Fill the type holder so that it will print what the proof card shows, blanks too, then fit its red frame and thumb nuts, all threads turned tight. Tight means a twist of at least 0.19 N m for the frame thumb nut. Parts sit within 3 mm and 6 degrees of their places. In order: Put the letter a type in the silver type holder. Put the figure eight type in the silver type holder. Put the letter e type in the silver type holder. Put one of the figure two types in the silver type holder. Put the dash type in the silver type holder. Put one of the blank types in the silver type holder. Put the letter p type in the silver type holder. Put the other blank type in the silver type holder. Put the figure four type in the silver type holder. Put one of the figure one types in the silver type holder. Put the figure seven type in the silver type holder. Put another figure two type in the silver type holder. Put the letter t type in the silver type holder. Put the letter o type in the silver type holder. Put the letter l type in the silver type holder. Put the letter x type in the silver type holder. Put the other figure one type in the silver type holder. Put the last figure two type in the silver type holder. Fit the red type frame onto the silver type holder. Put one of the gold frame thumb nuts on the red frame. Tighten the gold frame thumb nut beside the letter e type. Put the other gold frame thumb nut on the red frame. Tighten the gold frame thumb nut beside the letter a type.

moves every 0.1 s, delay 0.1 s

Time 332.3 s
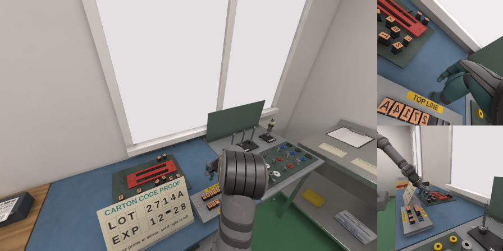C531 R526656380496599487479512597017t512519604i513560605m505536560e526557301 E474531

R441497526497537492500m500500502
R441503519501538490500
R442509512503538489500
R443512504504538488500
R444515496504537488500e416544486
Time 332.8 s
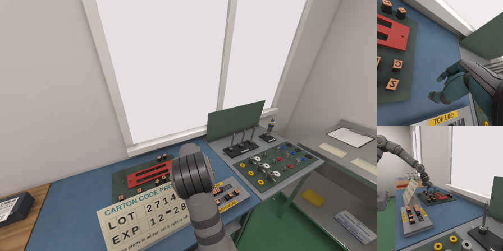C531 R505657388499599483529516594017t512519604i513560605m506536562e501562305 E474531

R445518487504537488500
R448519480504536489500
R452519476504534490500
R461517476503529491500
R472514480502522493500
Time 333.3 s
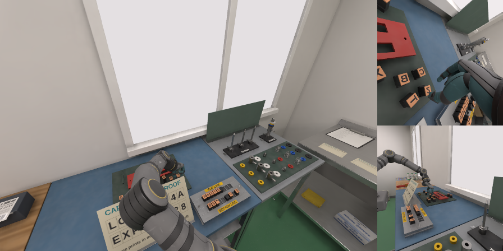C531 R485663383507599486570505571017t512519604i513560605m506536562e474579299 E474531

R483510486501514495500
hold
R497502497
hold
hold
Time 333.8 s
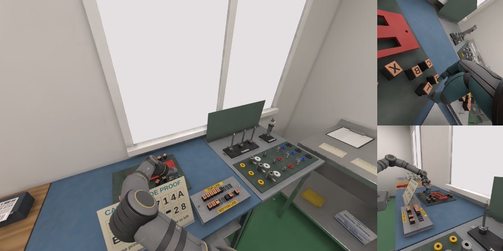C531 R479667378511599486581499559017t512519604i513560605m506536562e467587297 E474531

hold
R500501501
R501507501500501501500
R501515501
R501520500
R501520500t500502500i500497500
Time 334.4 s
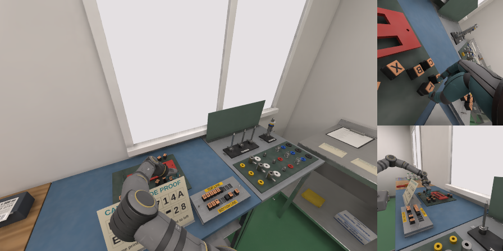C531 R479669378510599486581500558017t512519604i513560605m506536562e467588297 E474531

R501516500t500504500i500495500
R501511501t500504500i500495500
Rt500504500i500495500
Rt500504500i500496500
Rt500499500i500499500
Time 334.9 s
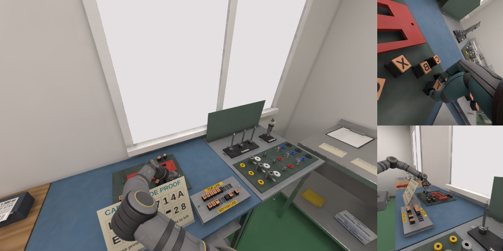C531 R479674378510599486581500558011t512522604i513555606m506536562e466591299 E474531

Rt501505499i501494498m500500499
Rt501511497i502488496m500500497
Rt502516495i503484494
Ri502486495m500500497
Ri502485495m500500497
R501496500
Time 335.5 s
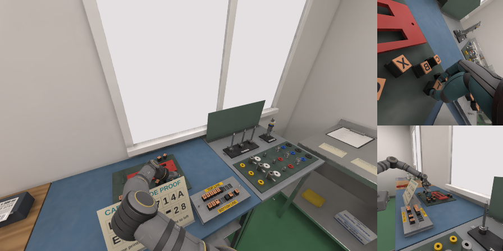C531 R479674378510599486581500558008t513524604i513553605m506536559e466591299 E474531

R501491500m500500497
R501482500
R501472500
R505466503499498501500m500500498
R512466508498494502500
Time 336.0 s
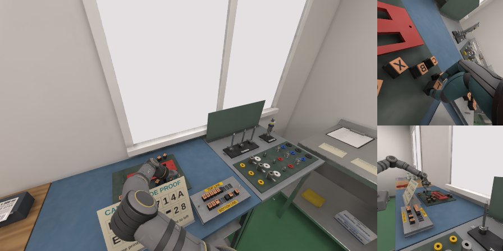C531 R479670378509599486581500558008t513524604i513553605m506536556e467589298 E474531

R523471515496487503500
R536477522494479504500m500501498
R548482523493472504500
R556484519493467504500
R560485510495464504500
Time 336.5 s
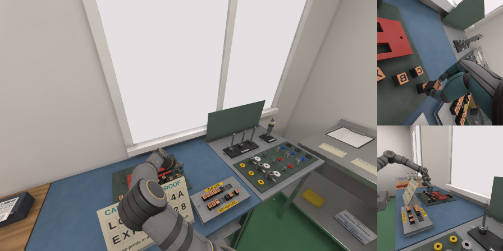C531 R488660384508598483570507571009t513524604i513553605m506537553e474579300 E474531

R561484499496463505500
R561484489497462507500
R561484480498462508500
R561485474499463509500
R560488472501464509500
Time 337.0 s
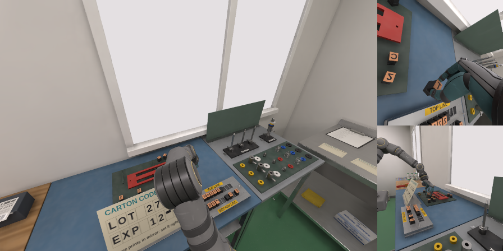C531 R511654383510598481528516595009t513524604i513553605m506537553e497562300 E474531

R558491473503466508500
R556499479506469507500
R555506484508472506500
R554515490511474505500e538504508
R554524496515476505500e542510518
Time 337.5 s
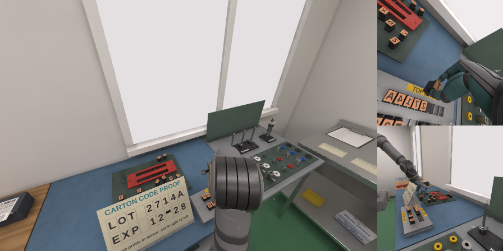C531 R532652374506599488483513598009t513524604i513553605m506537553e521554294 E474531

R549529500518480505500
R540527502518485504500
R528520502514491502500
R516512501509495500500
hold
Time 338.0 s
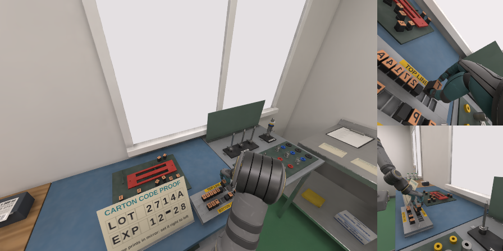C531 R548662373500600508459493591009t513524604i513553605m506537553e535559301 E474531

hold
hold
hold
hold
R499508500500500501500
R499516500500499502500
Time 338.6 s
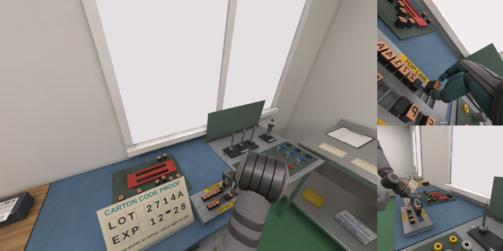C531 R550663373500599512457490590009t513524604i513553605m506537553e537560302 E474531

R499521500
R500520500
R500514498
R500508497499500500500
R500504499496500499500
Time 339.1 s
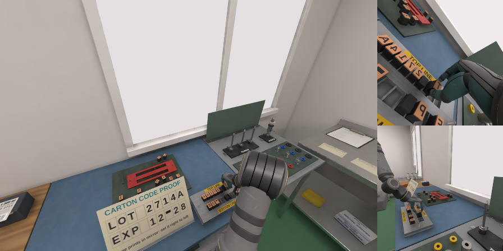C531 R550670373499599512456489589009t513524604i513553605m506537553e540563306 E474531

R499502501494500497500
R499502504492499497500
R499502505492499497500
R501501505494500498500
R502501504497500497500
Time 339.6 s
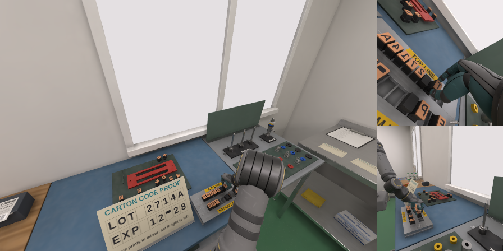C531 R550671373501600505456496590009t513524604i513553605m506537553e539563307 E474531

R500502502501500494500
R497504499504500490500
R494506498505500490500
R495506497504500491500
R496505498
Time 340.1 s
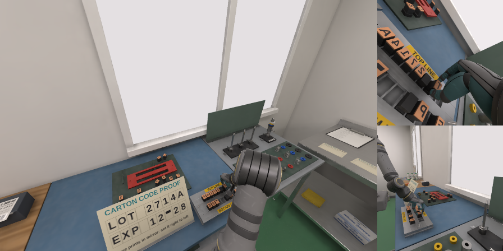C531 R550672374509599505456499590009t513524604i513553605m506537553e538563307 E474531

R498503499501500497500
hold
hold
hold
Rt500514496
